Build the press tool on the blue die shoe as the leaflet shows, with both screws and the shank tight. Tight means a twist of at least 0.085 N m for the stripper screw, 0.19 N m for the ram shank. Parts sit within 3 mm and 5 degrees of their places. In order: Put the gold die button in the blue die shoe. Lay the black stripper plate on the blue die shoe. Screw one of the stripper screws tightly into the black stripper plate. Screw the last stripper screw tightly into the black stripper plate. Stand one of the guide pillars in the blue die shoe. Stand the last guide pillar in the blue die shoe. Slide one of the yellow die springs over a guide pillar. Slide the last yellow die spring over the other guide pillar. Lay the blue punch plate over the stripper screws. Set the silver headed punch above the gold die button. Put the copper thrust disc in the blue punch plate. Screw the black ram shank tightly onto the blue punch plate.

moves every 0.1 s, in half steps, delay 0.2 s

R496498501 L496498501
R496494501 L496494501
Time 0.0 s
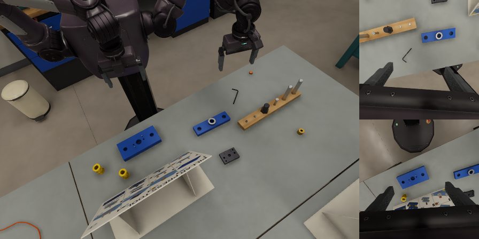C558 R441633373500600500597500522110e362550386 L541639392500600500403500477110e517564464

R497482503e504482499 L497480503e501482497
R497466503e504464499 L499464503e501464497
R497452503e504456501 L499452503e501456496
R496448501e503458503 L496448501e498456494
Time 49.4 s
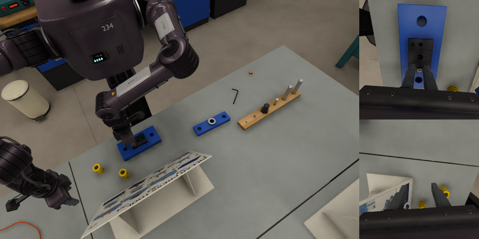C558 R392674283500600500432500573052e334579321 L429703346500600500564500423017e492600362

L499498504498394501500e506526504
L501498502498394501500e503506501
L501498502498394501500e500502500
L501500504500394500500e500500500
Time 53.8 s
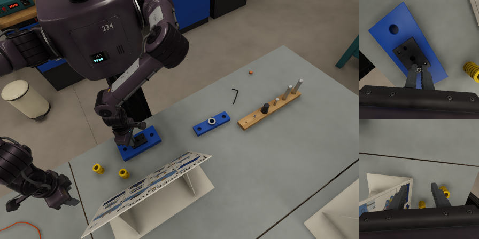C558 R392674283500600500432500573052e334579321 L429703346500600500467500406009e485586361

L501498504500608500508
L501498504499602498500
L502498506499564498500
hold
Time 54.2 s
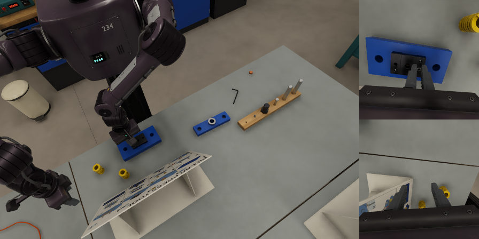C558 R392674283500600500432500573052e334579321 L429703346500600500408500460009e480580361

L503498501500502500500
hold
hold
hold
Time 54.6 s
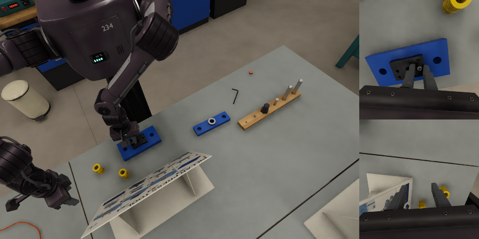C558 R392674283500600500432500573052e334579321 L429703346501600500402501478017e479579361

L499498503
hold
hold
L501498502500454500500
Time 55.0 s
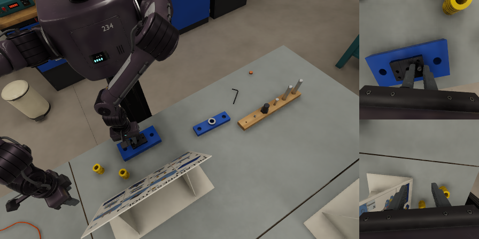C558 R392674283500600500432500573052e334579321 L429703346501600500403501478017e479579361

L501500502500408500500
L501500504500392500500
L503500503498392501500
L501498504498390501500
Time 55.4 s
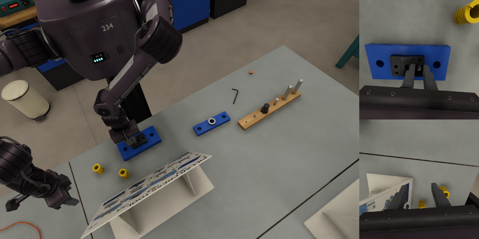C558 R392674283500600500432500573052e334579321 L429703346501600500422501438017e483585361

L499498504498390501500
L501500502500392500500
L501500502500392500500
L501500504500392500500
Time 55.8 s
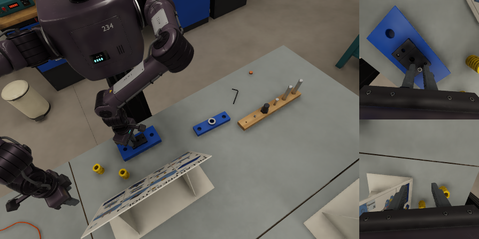C558 R392674283500600500432500573052e334579321 L429703346500600500494500400017e489593361

L501498504498392501500
L501498502497392499500
L499500503499392498500
L499500503500390500500
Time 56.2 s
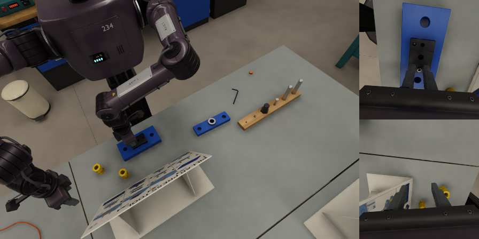C558 R392674283500600500432500573052e334579321 L429702346500600500570500428017e493602362

L501498502498390501500e505508502
L501498504498392501500e500500500
L501498504500392500500e497496499
L501500504500390500500e500502500
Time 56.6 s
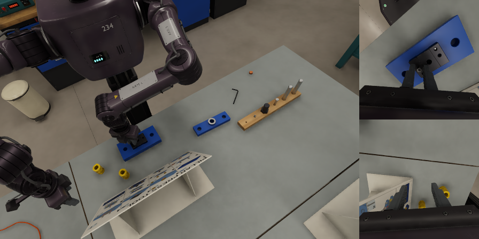C558 R392674283500600500432500573052e334579321 L429702346500600500600500504017e494605363

L501500502498390501500e497496499
L501500502500392500500e497498499
L501498502500392500500e497496499
L501498504500392500500e500502500
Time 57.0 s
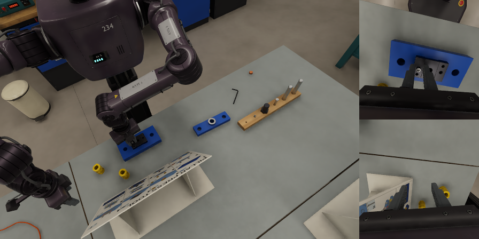C558 R392674283500600500432500573052e334579321 L429703346500600500564500577017e494605363

L501498504499390498500e500502500
L501498504500390500500e496506499
L501498502498392501500e500500500
L501500502498392501500e500502500
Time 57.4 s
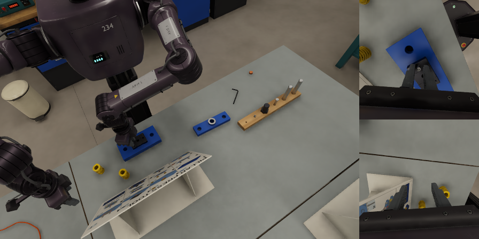C558 R392674283500600500432500573052e334579321 L429703346501600500486500599017e494605363

L501500504500390500483e497498499
L501498504500390500500
L501498502500398500500
L501500502500438500500
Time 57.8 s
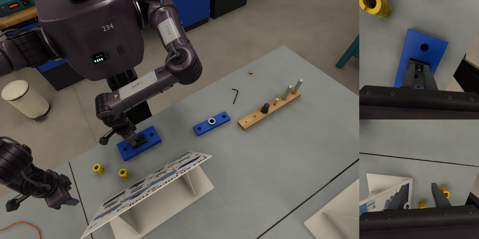C558 R392674283500600500432500573052e334579321 L429702346501600500417500556017e494606363

L501500502500486500500
L501500502500544500500e492482495
L501500502500588500500
L501500502500606500500
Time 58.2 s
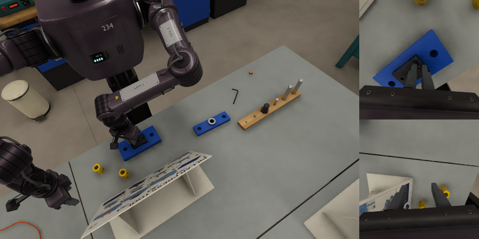C558 R392674283500600500432500573052e334579321 L429703346500600501404500528009e495607363

L501500502500610500500e489464493
L499500503500610500500
L499500503500610500500
L499500504500610500500e485462495
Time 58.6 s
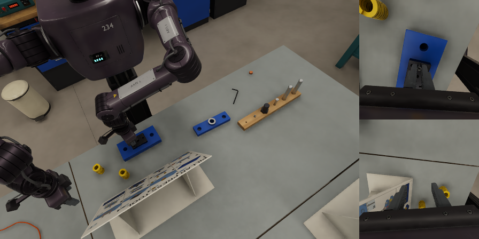C558 R392674283500600500432500573052e334579321 L429703346501600500453500588009e492600362

L499500504500608500500
L499500504500608500500
L499500504500610500500
L500500506502610499500e474460499
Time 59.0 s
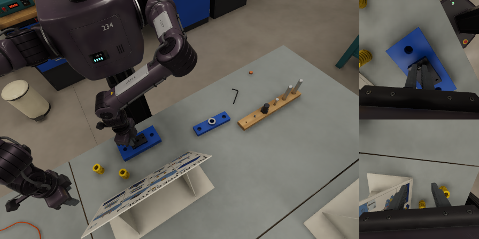C558 R392674283500600500432500573052e334579321 L429703346501600500534500594009e488592361

L500500506502610499500e478472499
L500500506502610499500e489488500
L500500506502610499500e497500499
L501500508502608499500e502504499
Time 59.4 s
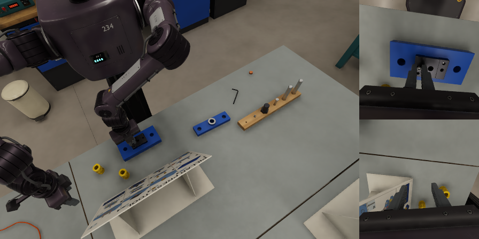C558 R392674283500600500432500573052e334579321 L429703346501600500593500537009e484586361

L501500508502608499500e497502499
L503500508502610499500e502504499
L503500508502610499500e506506500
L503500508502608499500e500500500
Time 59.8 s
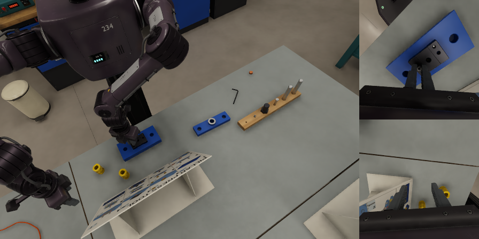C558 R392674283500600500432500573052e334579321 L429703346501600500590499456009e484586361

L503500508502608499500e496498499
L504500505502610499500e502506499
L504500505502610499500e502504499
L504500505501608497500e497502499
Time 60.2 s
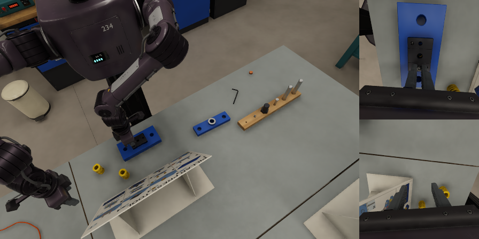C558 R392674283500600500432500573052e334579321 L428703346500600500528500404009e485586361

L504500505499608498500e502506499
L504500505502610499500e496500499
L503500503502610499510
L503500503499608498508
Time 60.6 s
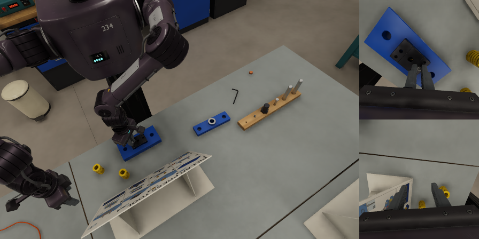C558 R392674283500600500432500573052e334579321 L429703346500600500447500415009e484586361

L503500503499600498500
L503498501500564500500
L500498500500522500500
L501498502
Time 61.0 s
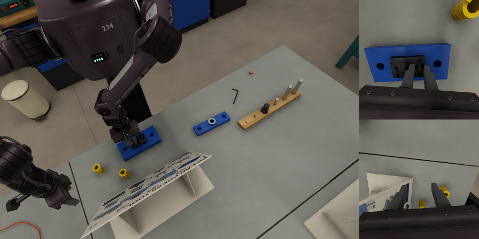C558 R392674283500600500432500573052e334579321 L429703346500600500403500475019e479579361

hold
hold
hold
L501500504500454500500
L501500504500408500500
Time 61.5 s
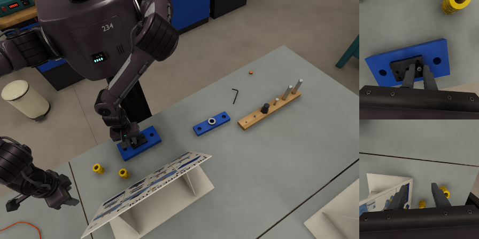C558 R392674283500600500432500573052e334579321 L429703346500600500402501479017e479579361

L501500504498392501500
L501498502498390501500
L501498502500390500500
L501500502500390500500
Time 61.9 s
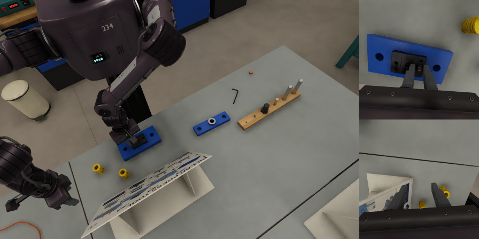C558 R392674283500600500432500573052e334579321 L429703346500600500435500424017e485587361

L501500502498390501500
L501500504498392501500
L501498504500392500500
L501498504500390500500
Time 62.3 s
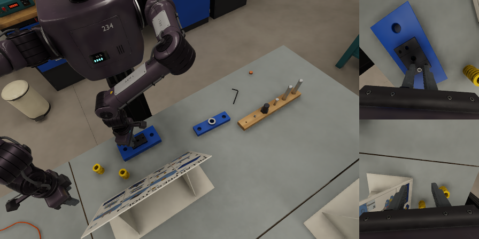C558 R392674283500600500432500573052e334579321 L429703346500600500514500401017e491596362

L499500503499390498500
L499500503499392498500
L501498504498392501500
L501498504498390501500e505508502
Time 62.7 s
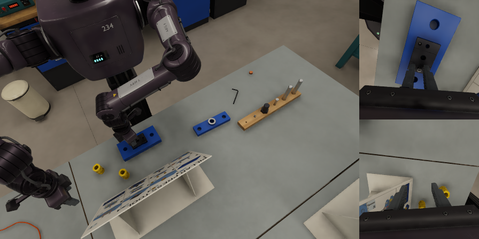C558 R392674283500600500432500573052e334579321 L429703346501600501583500444017e493604363

L501500504500390500500
L501500502500392500500e497498499
L501500502498390501500e495494498
L501498502497390499500e495494498
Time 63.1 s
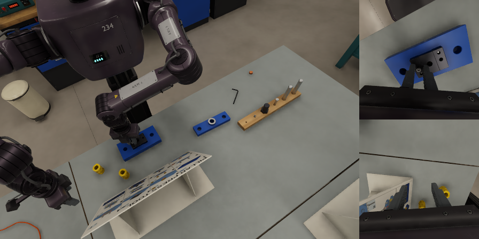C558 R392674283500600500432500573052e334579321 L429703346500600501597500524017e494606363

L501498504500392500500e500502500
L501498502500392500500e497500499
L501500502500390500500e500502500
L501498504498390501500e500498500
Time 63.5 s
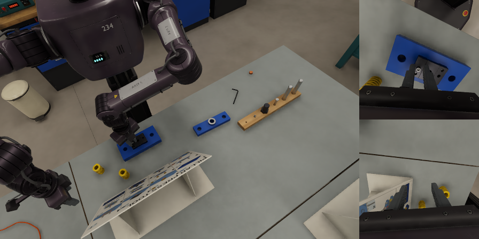C558 R392674283500600500432500573052e334579321 L429703346500600500547500588017e494605363

L501498504498390501500e498506501
L501500502500390500500e500502500
L501500502500390500500e495494498
L501498502500392500483e497498499
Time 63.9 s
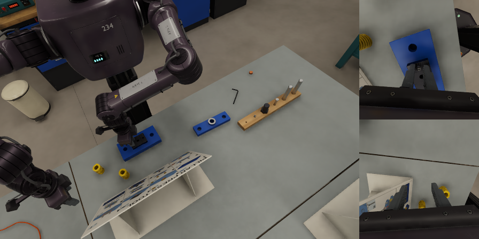C558 R392674283500600500432500573052e334579321 L429703346500600500466500594017e494606363

L499498504500392500500
L501500504500398500500
L503498503498436501500e506516504
L501498502498486501500
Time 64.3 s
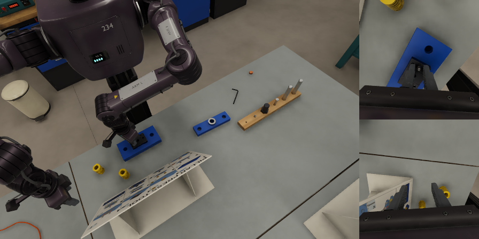C558 R392674283500600500432500573052e334579321 L429703346501600501408500539017e495609364

L501498502500544500500
L501498502500588500500
L501498502500606500500e484464491
L501498502500610500500
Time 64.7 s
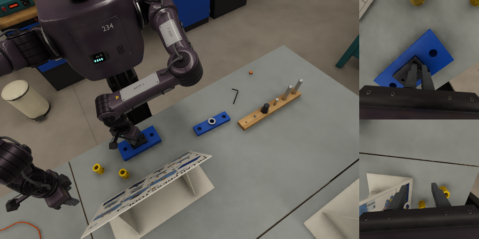C558 R392674283500600500432500573052e334579321 L429703346500600500410500544009e495607363

L499498504500610500500
L499498504500610500500
L499498504500610500500e481464494
L499498504500608500500
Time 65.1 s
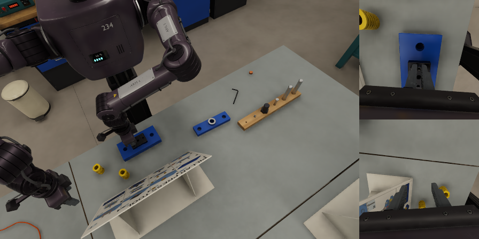C558 R392674283500600500432500573052e334579321 L429703346500600500472500596009e492599362

L499498504500608500500
L499498504500610500500e473458497
L500498506500610500500
L500498506500610500500e480480499
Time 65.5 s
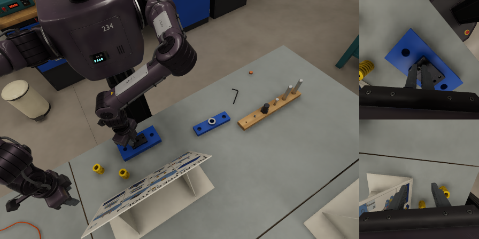C558 R392674283500600500432500573052e334579321 L429703346500600500553500585009e487590361

L500498506502610499500e491490499
L500498506502608499500e496496499
L500498506500608500500e502508499
L500498506500610500500e500500500
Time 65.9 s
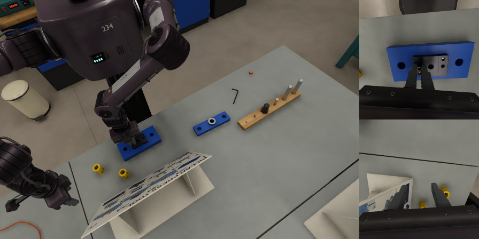C558 R392674283500600500432500573052e334579321 L429703346500600500598500518009e485586361

L503498508502610499500e496500499
L503498508502608499500e496500499
L503498508502608499500e496498499
L502498506502610499500e502506499
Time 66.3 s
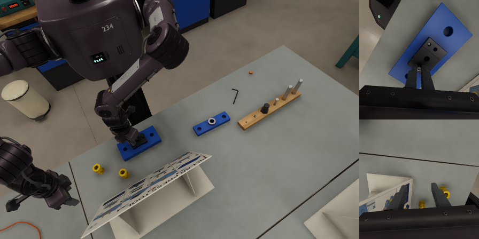C558 R392674283500600500432500573052e334579321 L429703346500600500579500439009e484586361

L504498505502610499500e502506499
L504498505502608499500e496500499
L504498505499608498500e502508499
L504498505499610498500e502504499
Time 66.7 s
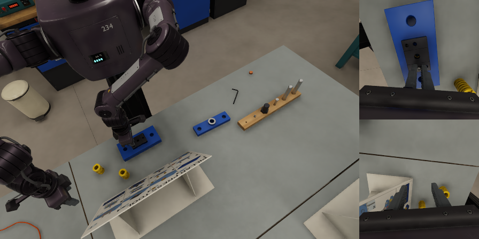C558 R392674283500600500432500573052e334579321 L429703346500600500508500400009e484586361

L504498505502610499500e496498499
L503498503502608499510
L503498503499608498509
L503498503499602498500
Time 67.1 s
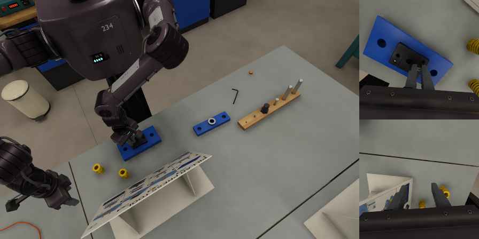C558 R392674283500600500432500573052e334579321 L429703346500600500431500428009e483585361

L503498503502562499500
L503498503502520499500
hold
hold
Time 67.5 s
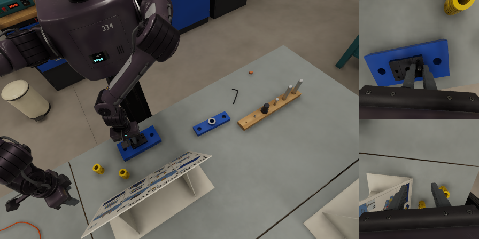C558 R392674283500600500432500573052e334579321 L429703346500600501402500478018e479580361

L499498503498500501500
hold
hold
hold
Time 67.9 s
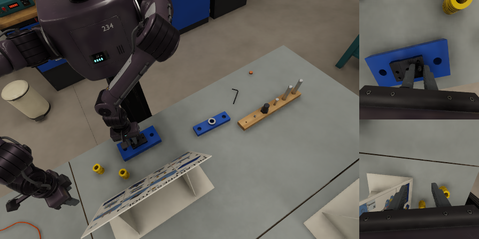C558 R393674283500600500432500573052e334579321 L429703346500600500402500479018e479580361

L503500501500454500500
L503500501500406500500
L501500504500392500500
L501498504500392500500
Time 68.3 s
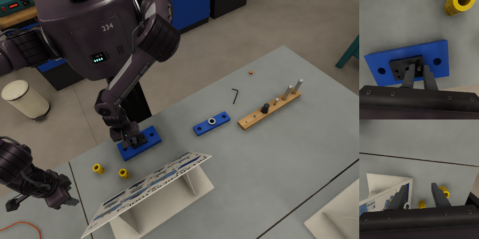C558 R392674283500600500432500573052e334579321 L429703346500600500410500456018e482583361

L501498502498390501500
L499500503498390501500
L499500504500392500500
L501498504500392500500
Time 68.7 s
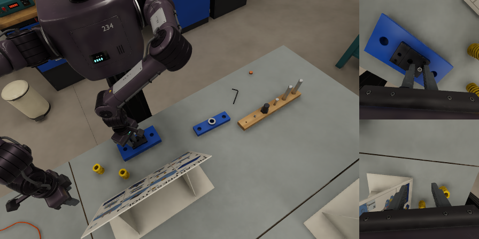C558 R392674283500600500432500573052e334579321 L429703346500600500473500404018e488592361

L501498502499392498500
L501500502499390498500
L501500502498390501500
L501500504498392501500
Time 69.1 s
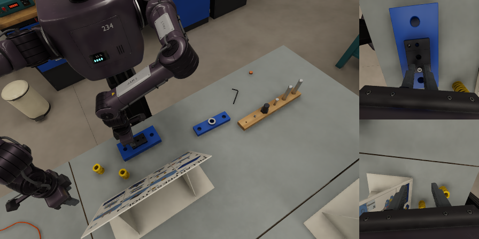C558 R392674283500600500432500573052e334579321 L429703346501600500553500415018e492600362

L501498504500392500500e506526504
L499498504500390500500e503506501
L501500502498390501500e500500500
L501500502497392499500e497498499
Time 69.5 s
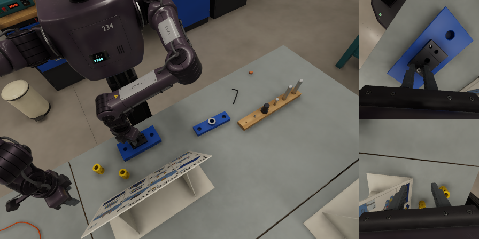C558 R393674283500600500432500573052e334579321 L429703346500600501599500483018e494605363

L501498504500392500500e500502500
L501498504500390500500e500500500
L501498504500390500500e496506499
L501500502500392500500e500502500
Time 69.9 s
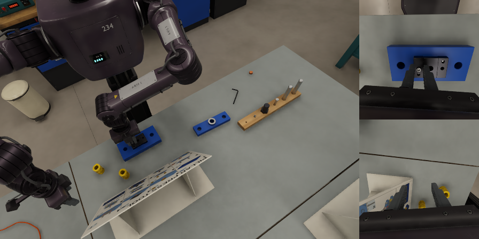C558 R392674283500600500432500573052e334579321 L429703346500600500579500562018e494605363

L501500502498390501500e497496499
L501498502497390499500e497498499
L501498504500392500500e500500500
L501500504500392500500e503504501
